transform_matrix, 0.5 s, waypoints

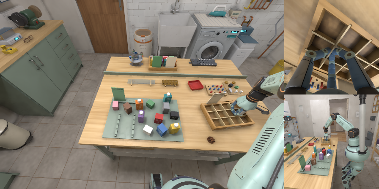R 440 -378 36, -1 -5 -100, -19 98 -5, 0, tips 0 -10 146, 5 4 146, -6 4 146. Base. Camera 47 214 683, 62 3 -78, 5 -100 0
matrix: -0.983 -0.186 -0.007 0.440 -0.185 0.981 -0.050 -0.378 0.016 -0.048 -0.999 0.036; gripper: 0.000; thumb: 0.000 -0.010 0.146; index: 0.005 0.004 0.146; middle: -0.006 0.004 0.146
base: 0.000 0.000 0.000

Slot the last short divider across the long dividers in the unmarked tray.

matrix: -0.983 -0.186 -0.007 0.440 -0.185 0.981 -0.051 -0.378 0.016 -0.049 -0.999 0.036; gripper: 0.003; thumb: 0.000 -0.013 0.147; index: 0.007 0.006 0.146; middle: -0.008 0.006 0.146
